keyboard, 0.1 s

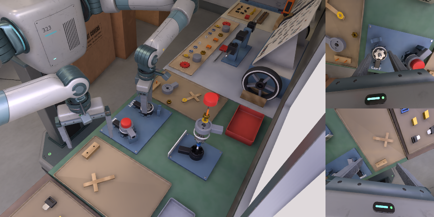R -221 694 483, 0 100 0, -94 0 -33, 128. L -39 784 736, 0 100 1, -23 1 -97, 66. Base. Camera 1642, 3 74 67, 100 -4 0

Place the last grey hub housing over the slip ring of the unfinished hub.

L> d4 r8 w7 q2
